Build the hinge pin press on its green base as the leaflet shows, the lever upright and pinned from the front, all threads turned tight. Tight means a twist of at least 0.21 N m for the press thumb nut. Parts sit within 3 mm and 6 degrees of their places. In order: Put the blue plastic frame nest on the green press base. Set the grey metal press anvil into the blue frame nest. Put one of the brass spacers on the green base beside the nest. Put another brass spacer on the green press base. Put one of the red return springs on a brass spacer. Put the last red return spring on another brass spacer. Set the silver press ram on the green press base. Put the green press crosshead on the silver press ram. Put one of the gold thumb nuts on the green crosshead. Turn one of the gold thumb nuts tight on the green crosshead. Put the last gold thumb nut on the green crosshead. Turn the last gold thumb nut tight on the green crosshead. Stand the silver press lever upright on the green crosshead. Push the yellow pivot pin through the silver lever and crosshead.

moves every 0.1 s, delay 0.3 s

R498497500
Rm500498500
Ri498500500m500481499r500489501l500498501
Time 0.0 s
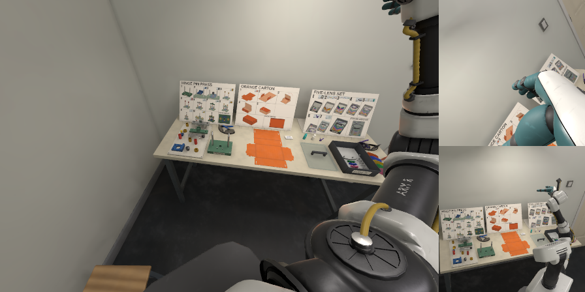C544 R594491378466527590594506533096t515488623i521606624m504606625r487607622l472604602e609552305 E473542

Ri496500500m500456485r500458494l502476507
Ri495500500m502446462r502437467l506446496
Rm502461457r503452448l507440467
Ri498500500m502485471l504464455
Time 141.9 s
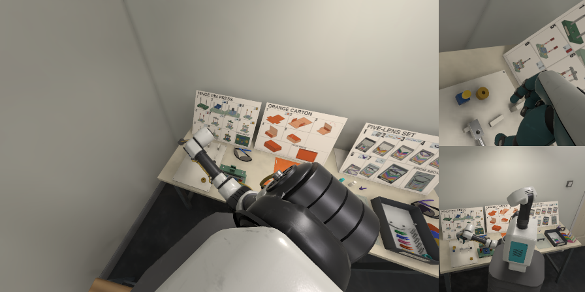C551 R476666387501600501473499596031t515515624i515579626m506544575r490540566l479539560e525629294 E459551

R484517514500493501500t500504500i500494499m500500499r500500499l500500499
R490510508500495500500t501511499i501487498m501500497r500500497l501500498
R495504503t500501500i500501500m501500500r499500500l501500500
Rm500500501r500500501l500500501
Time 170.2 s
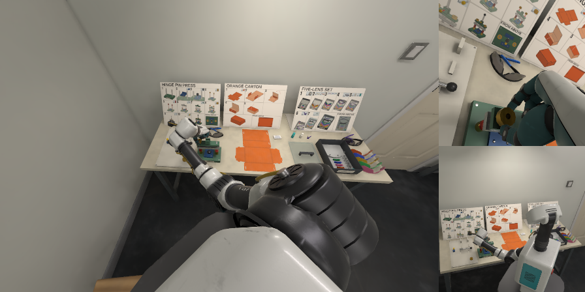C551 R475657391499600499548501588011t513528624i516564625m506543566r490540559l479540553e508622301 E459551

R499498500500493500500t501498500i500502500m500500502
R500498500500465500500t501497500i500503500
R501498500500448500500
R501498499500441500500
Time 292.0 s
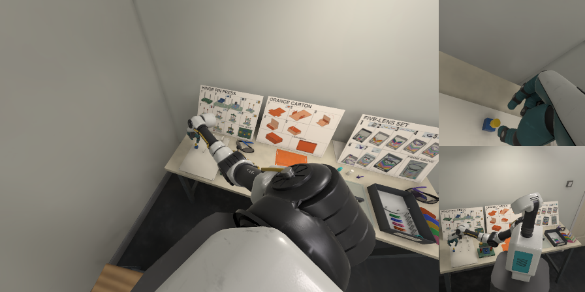C551 R465671404500600500416500555016t515525625i515568626m506544575r490540566l479539560e517613320 E459551

R500512498502500501500
R499508499
hold
hold
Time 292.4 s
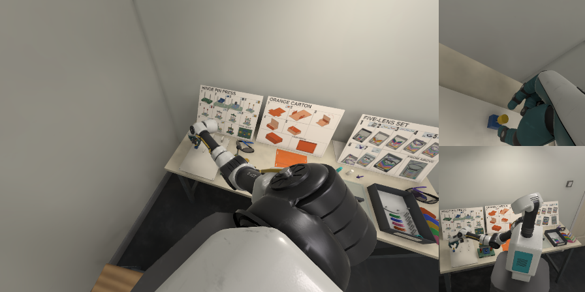C551 R465677403497600506416495554016t515525625i515568626m506544575r490540566l479539560e519616317 E459551

hold
Rt500507500i500494500
hold
Rt500506500i500494500
Rt500505500i501494500
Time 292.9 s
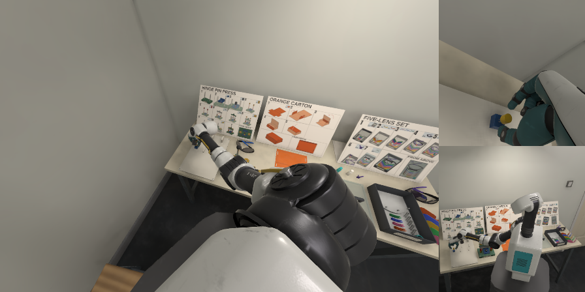C551 R465679403497600507416494554016t515525625i515568626m506544575r490540566l479539560e518616317 E459551

Rt500505500i501494500
Rt500506500i501493500
Rt500505498i500494498m500500499
Rt501511495i501488495m500500497r500500497l500501498
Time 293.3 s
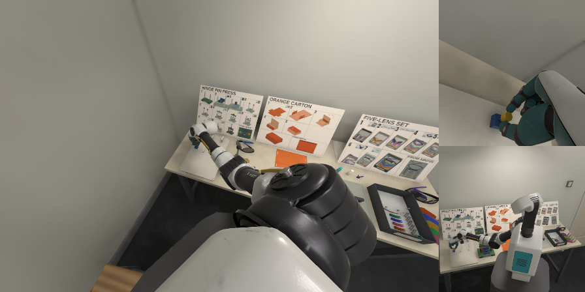C551 R465679403497600506416494554004t515533625i516561626m506544575r490540566l479539560e518616317 E459551

Rt502518493i503483493l501500497
Rm500500497r500500497l501500497
Rm500500497r500500497l501500497
Rm500500497r500500497
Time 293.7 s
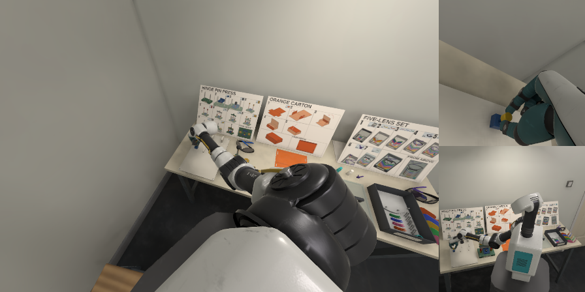C551 R465679403497600506416494554002t515534625i516558626m506544573r490540565l479539559e518616317 E459551

Rm500500497r500500497l500500498
Rm500500497r500500497l500500498
hold
Rm500500497r500501498l500501498
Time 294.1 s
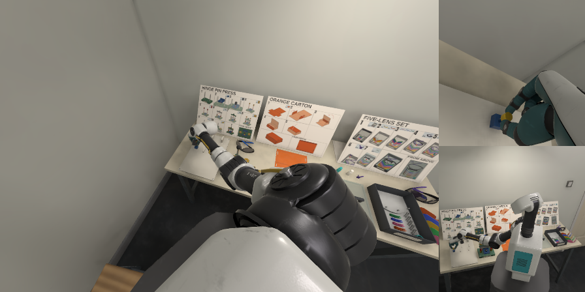C551 R465679403497600506416494554001t515535624i516558626m506544570r490540561l479539555e518616317 E459551

hold
R501498498m500500497r500501498
R501497497
R501497497m500501498r499501499l500501499
hold
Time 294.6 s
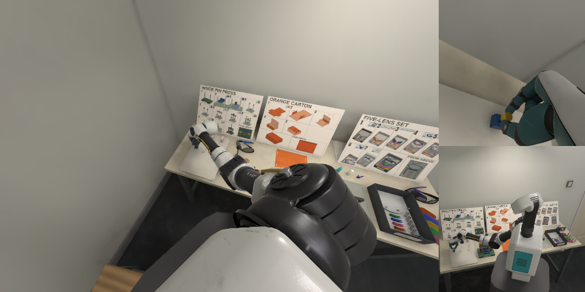C551 R465679403497600507416494554001t515535624i516558626m506544565r490541558l479540552e518616317 E459551

hold
R500493499498500499500t503517494i503483493r500502499
R500486499497500498500
R501477498498500498500
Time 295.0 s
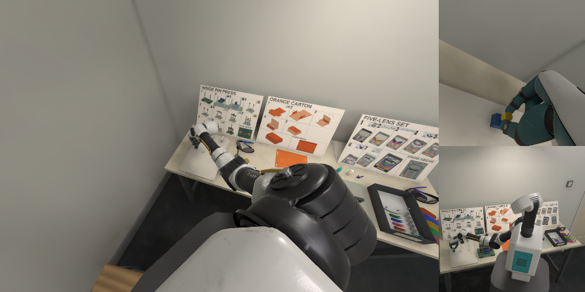C551 R465679403497600507416494554002t515535624i516558626m507545563r490542556l478541551e519616316 E459551

R504473495501499497500
R511476489506497493500
R517481483509495489500
R520485478511495487500
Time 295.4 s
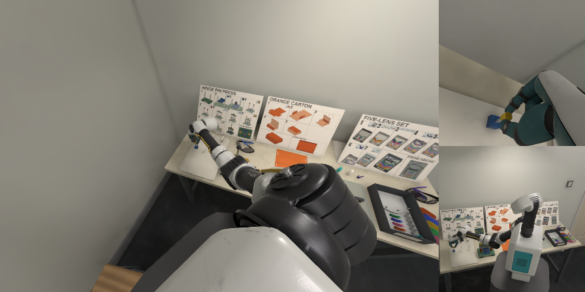C551 R466673402500600504416497554002t515535624i517558625m507545563r490543556l478541551e519616317 E459551

R521486478512494487500
R521487478512494487500
R521487478511494486500
R522487478511494486500
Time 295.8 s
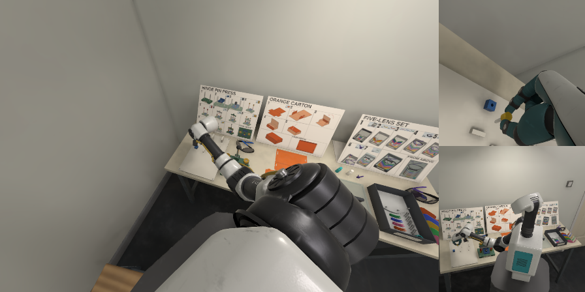C551 R474666396514597518413503549002t515535624i517558625m507545563r490543556l478541551e525622309 E459551

R522487479512494486500
R521488478512494487500
R521488478512494487500
R521489478513494487500
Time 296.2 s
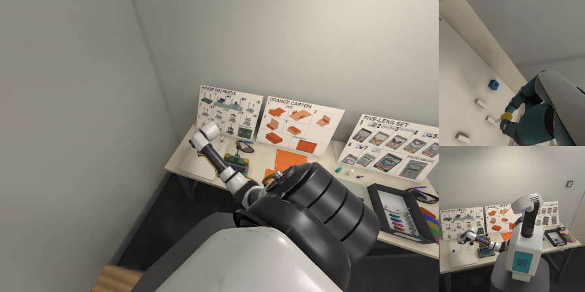C551 R484660389529588536410512542002t515535624i517558625m507545563r490543556l478541551e531628298 E459551

R520490478513493488500
R519491477513492489500
R518492477514492489500
R518493477514492490500
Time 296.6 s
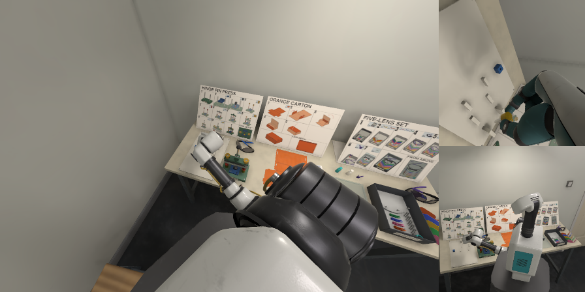C551 R493655381540574555410521537002t515535624i517558625m507545563r490543556l478541551e536632285 E459551

R517494477514492491500
R516495478515491492500
R515496477515490493500
R515498477515490494500
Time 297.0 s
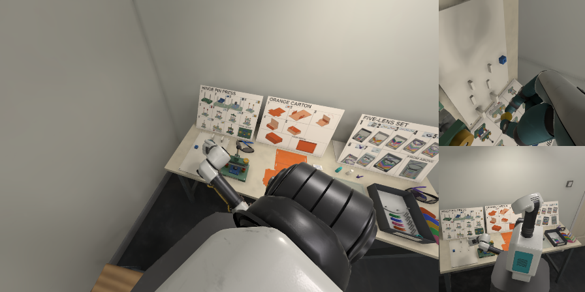C551 R501652372542555572409527531002t515535624i517558625m507545563r490543556l478541551e544633270 E459551

R514500476515491495500
R513502477514493496500
R512503479512495496500
R511504480511496497500
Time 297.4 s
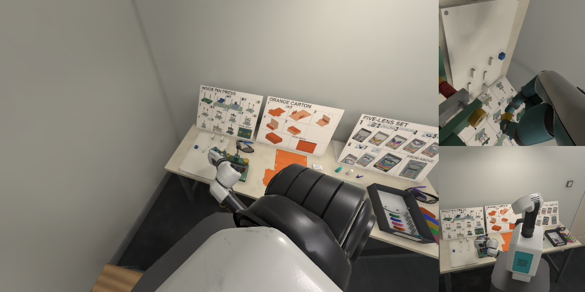C551 R508650364535534587408530525002t515535624i517558625m507545563r490543556l478541551e555630254 E459551

R510508480510497498500
R510510480509499499500
R511510479509500499500
R511510481509501499500
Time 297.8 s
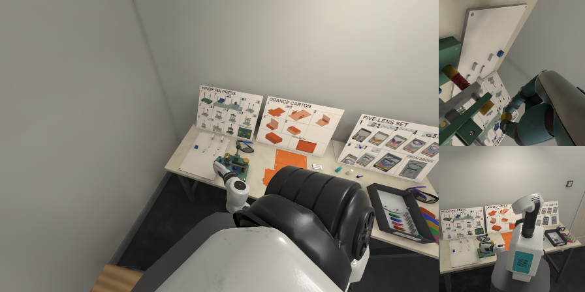C551 R513651355530517594408530524002t515535624i517558625m507545563r490543556l478541551e569623247 E459551

R512510487509502500500t504517494i502484494
R510507495507501501500
R507503502
R503500506
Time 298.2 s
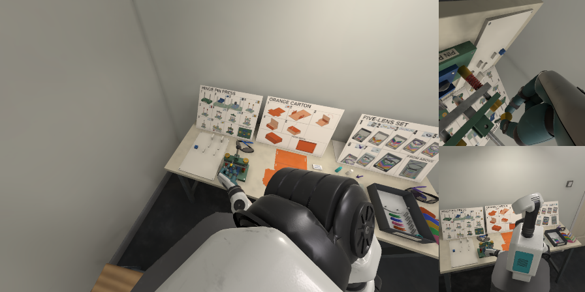C551 R518655346530504595408528528002t516535624i517558625m507545563r490543556l478541551e580617246 E459551

hold
hold
hold
Rt501517494
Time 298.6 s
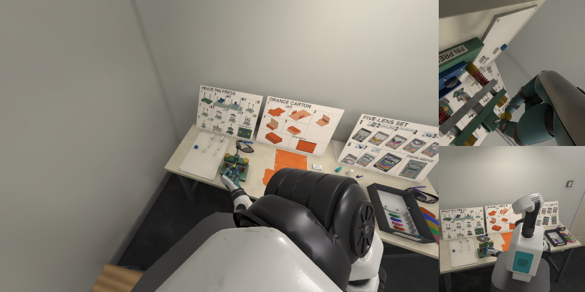C551 R521657347531500595408526530002t518535624i517558626m507545563r490543556l478541551e583615249 E459551

hold
R498499501
R498500501
R498500501
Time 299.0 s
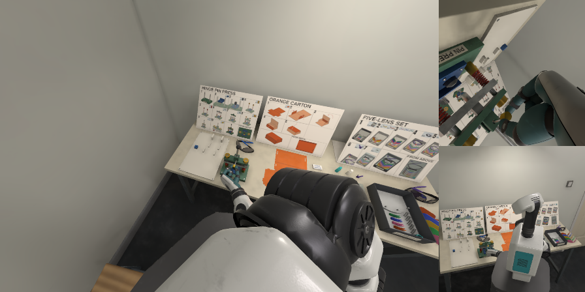C551 R521657347531500595408526530002t517535624i517558626m507545563r490543556l478541551e583615249 E459551

hold
hold
hold
R499498501500499499500
R499497502500498499500
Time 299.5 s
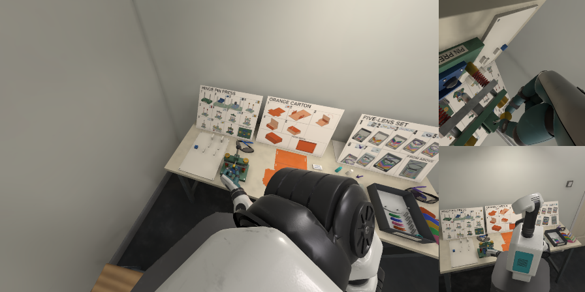C551 R521657347531500595408526530002t517535624i517558626m507545563r490543556l478541551e583616250 E459551

R499497502500497500500
R499497502500497500500
R500498503
R500498503t500517494
R499499503
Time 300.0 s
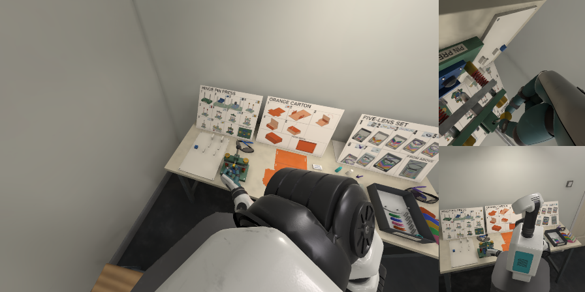C551 R521656348528500596407526527002t517535624i517558626m507545563r490543556l478541551e584615251 E459551

R499499502
R499499502
R500499502
R500499502
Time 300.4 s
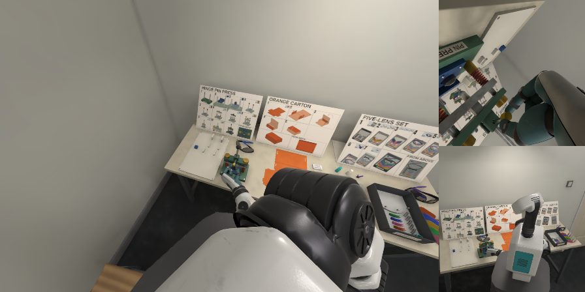C551 R521656349527500596407526526002t516535624i517558626m507545563r490543556l478541551e585614253 E459551

R499499502
R499499503
R499499503
R500498503
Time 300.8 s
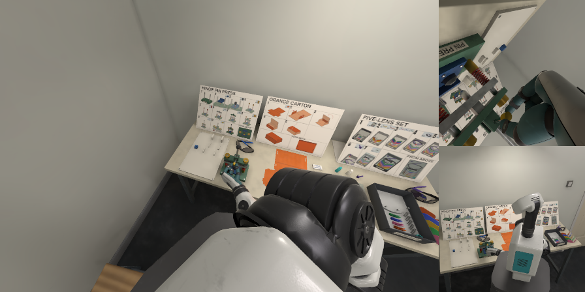C551 R521656350527500596407526526002t516535624i517558626m507545563r490543556l478541551e586614254 E459551

R500498503
R500499504
R500499504
R500499505
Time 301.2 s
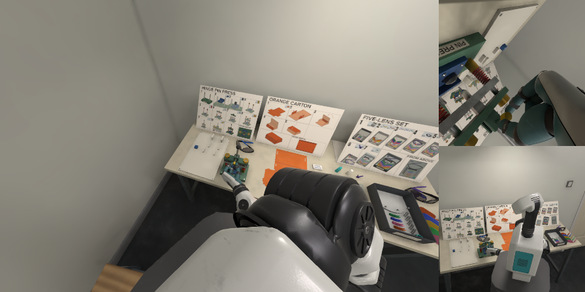C551 R522656351527500596407526526002t516535624i517558626m507545563r490543556l478541551e586614255 E459551

R500499505
R500499505
R500498505
R500498505
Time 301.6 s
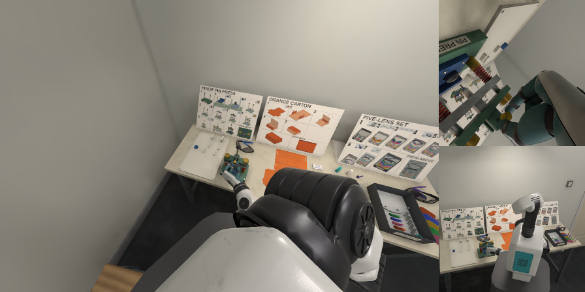C551 R522656353527500596407526526002t516535624i517558626m507545563r490543556l478541551e587614256 E459551

R501499505
R501499505
R500499505
hold
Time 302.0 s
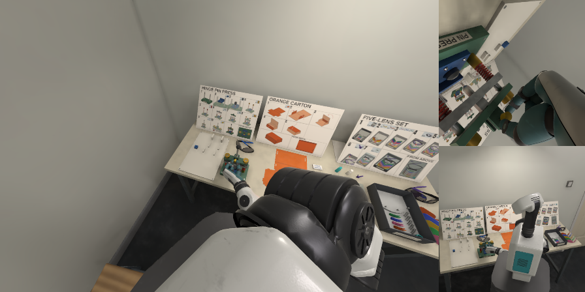C551 R523656355527500596407526526002t516535624i517558626m507545563r490543556l478541551e587614258 E459551

R499499500
hold
hold
hold
